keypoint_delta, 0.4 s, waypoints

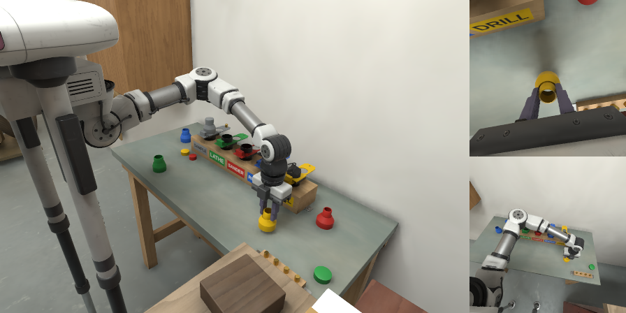R 121 577 675, 0 100 0, 70 0 -72, 30. Base. Camera 640, 2 49 87, 100 -3 0

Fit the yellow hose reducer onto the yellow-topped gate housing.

R555390588508500491492501508 B500500500
